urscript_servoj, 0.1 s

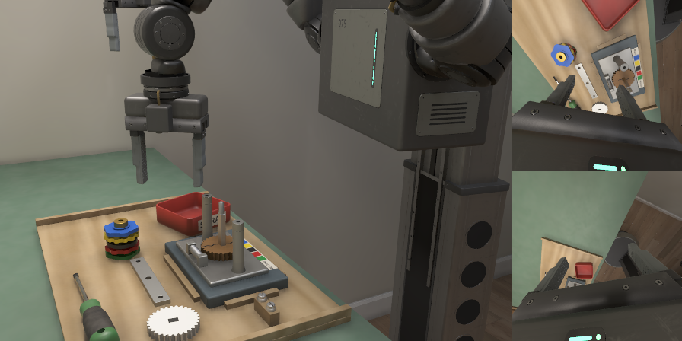R joints 144 19 -136 94 -63 48 -159, 529 -240 1169, 0 0 -100, -71 -70 0, 110. L joints 120 21 -120 106 -64 22 59, 513 172 1001, 1 0 -100, -91 41 -1, 76. Torso joints 708. Camera 589 906 1239, -26 -92 -30, -96 27 0
servoj([2.5139, 0.3395, -2.3761, 1.6489, -1.1079, 0.8387, -2.7772]) # right
rq_move(0) # right
servoj([2.0984, 0.3616, -2.0978, 1.8559, -1.1185, 0.3770, 1.0281]) # left
rq_move(79) # left
set_torso([0.708])

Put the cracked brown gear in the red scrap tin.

servoj([2.1357, 0.4688, -2.1039, 2.0683, -1.1083, 0.3228, 0.8457]) # left
